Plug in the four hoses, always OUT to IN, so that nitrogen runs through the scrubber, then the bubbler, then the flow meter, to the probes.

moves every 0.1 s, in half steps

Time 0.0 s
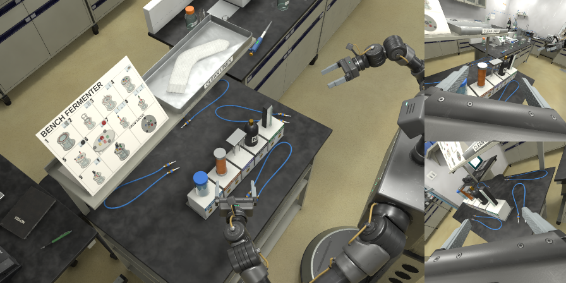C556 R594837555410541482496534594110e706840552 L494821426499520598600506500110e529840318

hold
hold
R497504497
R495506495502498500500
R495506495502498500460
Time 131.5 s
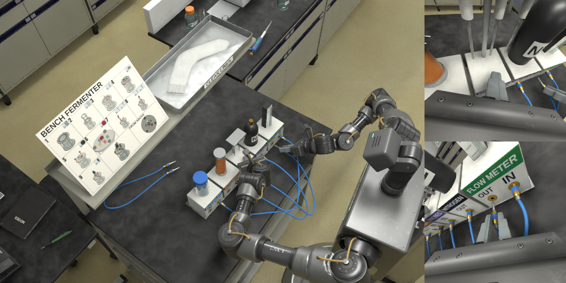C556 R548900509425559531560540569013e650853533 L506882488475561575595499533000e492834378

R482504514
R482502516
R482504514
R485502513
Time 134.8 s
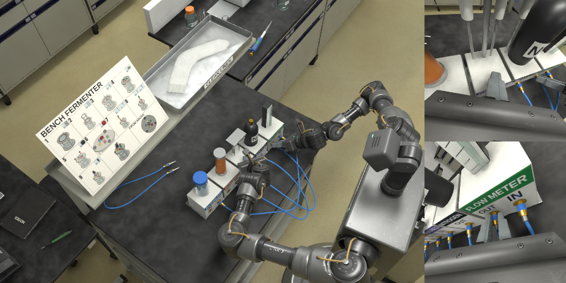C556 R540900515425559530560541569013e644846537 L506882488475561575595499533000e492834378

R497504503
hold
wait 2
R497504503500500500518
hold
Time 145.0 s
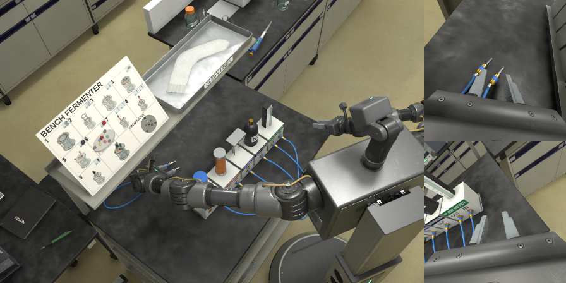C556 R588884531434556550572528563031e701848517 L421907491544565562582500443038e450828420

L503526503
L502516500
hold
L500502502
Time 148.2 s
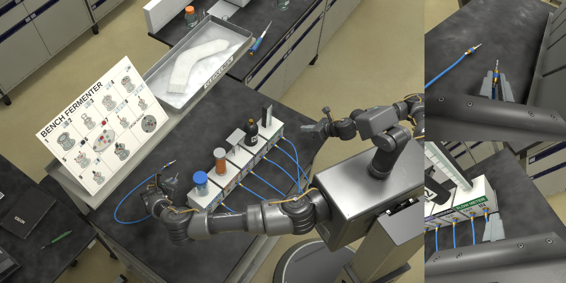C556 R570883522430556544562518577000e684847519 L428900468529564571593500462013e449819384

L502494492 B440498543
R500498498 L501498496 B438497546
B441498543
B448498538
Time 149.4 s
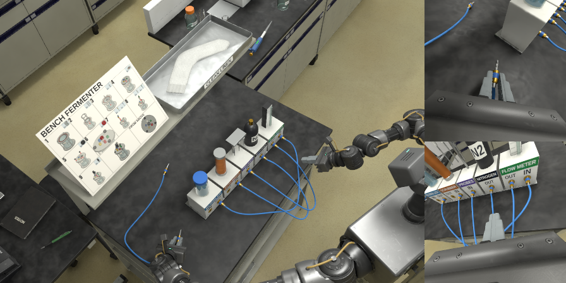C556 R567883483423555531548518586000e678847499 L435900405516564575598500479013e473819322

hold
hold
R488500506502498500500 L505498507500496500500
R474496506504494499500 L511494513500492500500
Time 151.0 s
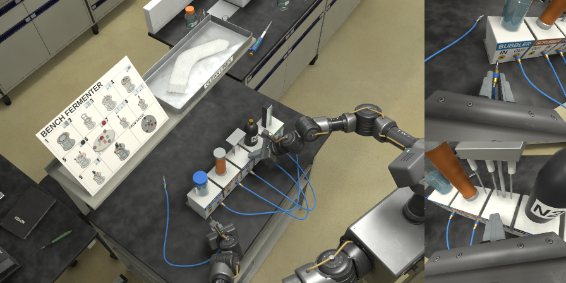C556 R508876485424564514519501598000e624830494 L474889415467564569590500543013e476817309

R462528506 L576500552503472497500e482538586
R478534505 L576506563506472493500
R491534504500500500500 L574512572509470488500
R498530502 L568516577510470484500
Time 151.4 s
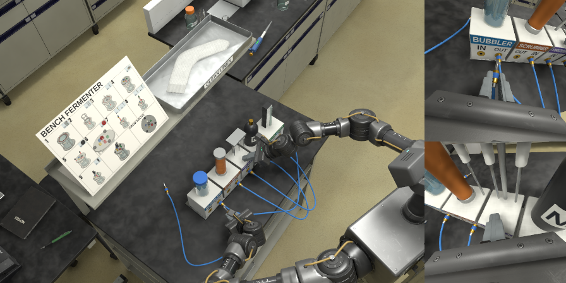C556 R504882486425564515519500598000e618832490 L489890429458564565579491561013e474826329

R500526500 L564520578512472482500
R502530498500500498500 L555522574514474485500
R504534501 L539528564511478488500
R502538500 L520530556509484490500e523536563
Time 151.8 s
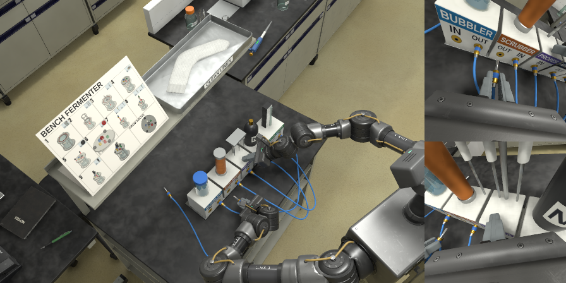C556 R504882486423562515520500598000e619833489 L500895443453562562566479572013e478837351

L501530541504492493500e509506543
L487526530503496497500e500488529
L484522517
L487516511
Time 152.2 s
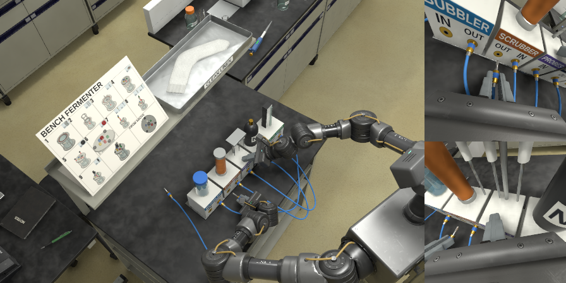C556 R504882486423561515520500598000e619833490 L498899448452562562564476573013e479837358

L492510508
hold
hold
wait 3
L495506505
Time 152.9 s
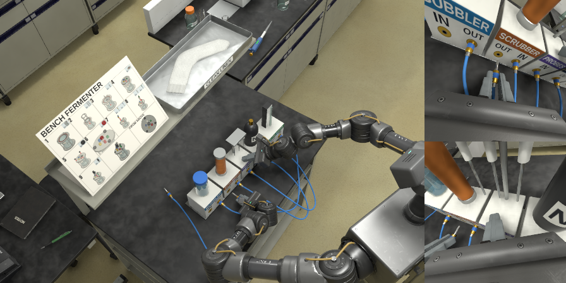C556 R504882486423561515520500598000e619834490 L498899448453562562564476573013e478836359

L492506506
hold
hold
hold
L494506507498500500500
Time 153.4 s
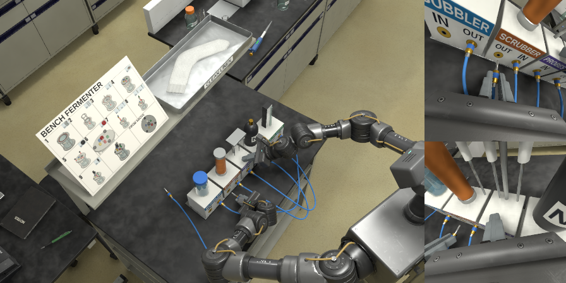C556 R504882486423561515520500598000e619833490 L498900448453562562564476573013e478836359

L491508510497500497500
L487508513
L480506516
L478504517
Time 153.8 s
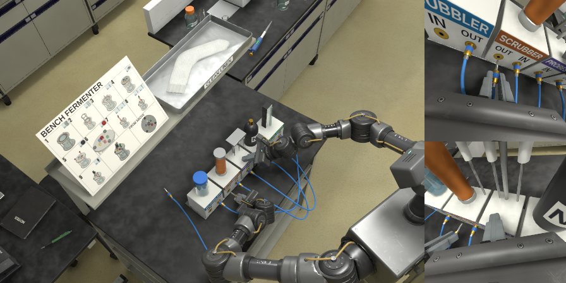C556 R504882486423561515520500598000e619833490 L495900450453563562564476573013e479837359

L479504520
L482504516
L485504513
L490504510
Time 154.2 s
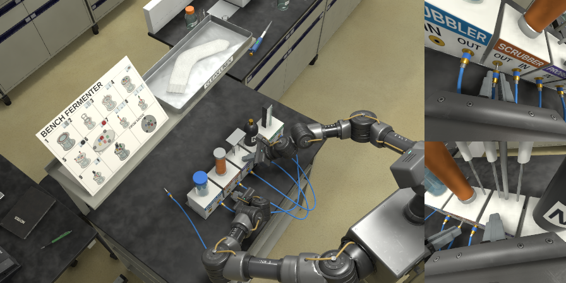C556 R504882486423561515520500598000e619833490 L493900453453563562564476573013e479837360

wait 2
L495504505
hold
L490504510
L480504516
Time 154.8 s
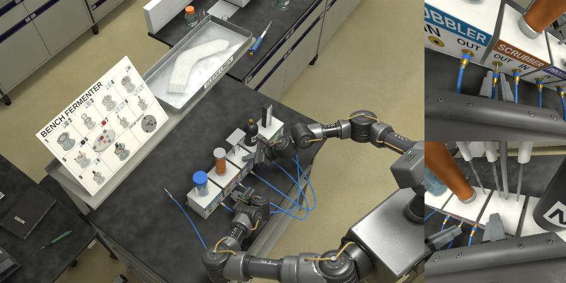C556 R504882486423561515520500598000e619833490 L492900453453563562564476573013e479837360

L472504522
R503538505 L470504524
L468502525
L462504530
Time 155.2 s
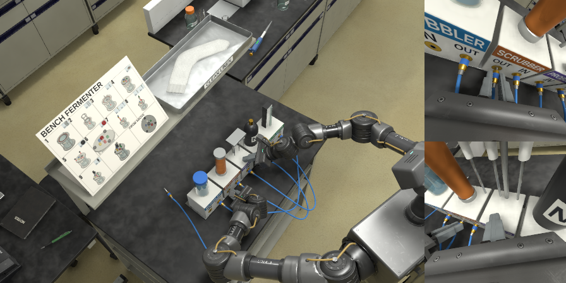C556 R504882485423561515520500598000e619834489 L490900455455565561564476573013e479837361

L462504530
L465504527
L466504525
hold
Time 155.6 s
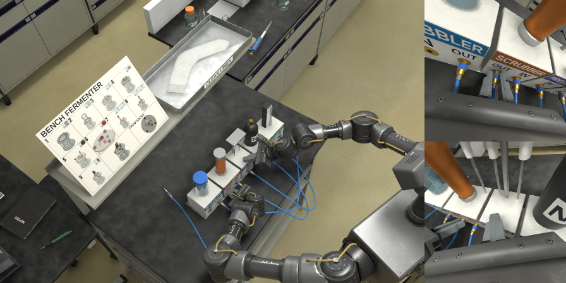C556 R505882485423562515520500598000e619834489 L489900456455565561564476573013e479836361

L470504522
L478502514
L488502508
L495504503
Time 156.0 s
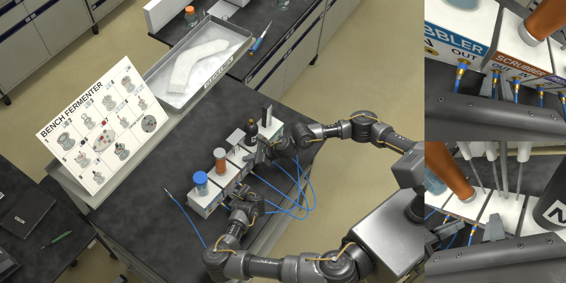C556 R504882486423561515520500598000e619833490 L489900456455565561564476573013e479836361

L500504500
hold
hold
hold
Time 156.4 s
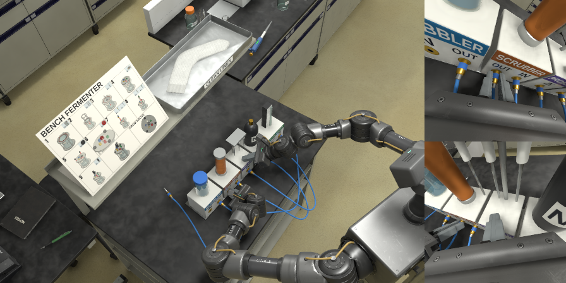C556 R504882486423561515520500598000e619833490 L489900456453564562564476573013e479837361

L497504503
hold
hold
hold
L497504503
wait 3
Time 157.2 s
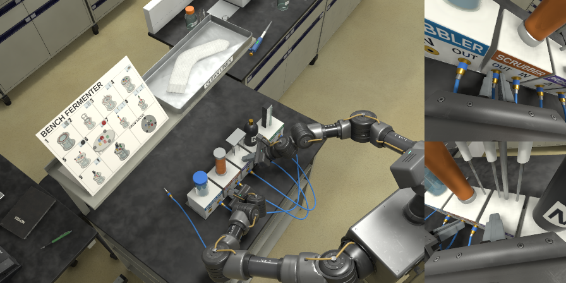C556 R504882486423561515520500598000e619833490 L489900456453564562564476573013e479837361

L497504503500500500518
hold
hold
hold
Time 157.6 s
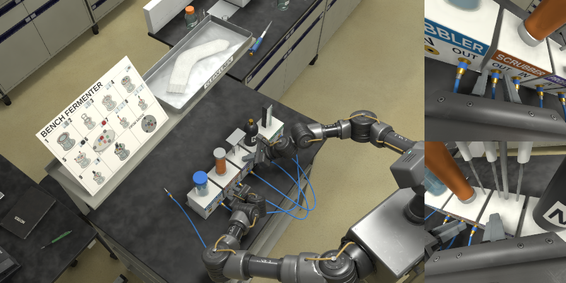C556 R504882486423561515520500598000e619833490 L489900456453563562564476573031e479837361

L497502503
L500496498
L505488495
L508478492
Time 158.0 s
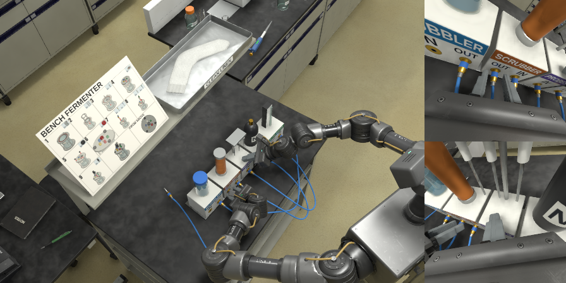C556 R504882486423561515520500598000e619833490 L490898455453563562564476573031e479836360

L509468490
L504464481498498502500
L495464470499496506500
L475468455498496510500
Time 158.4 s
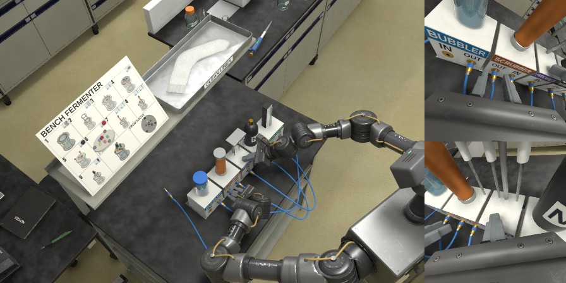C556 R504882486423561515520500598000e619833490 L491890449451562561563478574031e478836358

L458474443497494514500
L440478433496492518500
L429480426496492519500
L418480428494496519500e471426420
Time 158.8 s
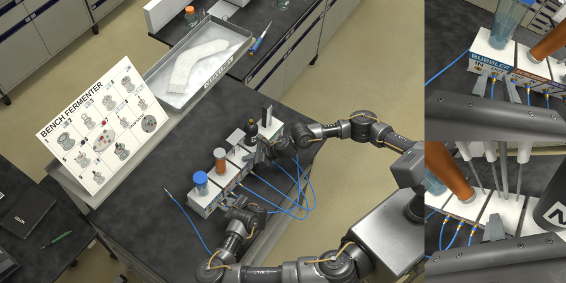C556 R504882486423561515520500598000e619833490 L479884435440557557562488577031e475831346

L414482435490500516500e478426419
L407482448489506512500e488436417
L402486463486510509500
L399494485486516507500
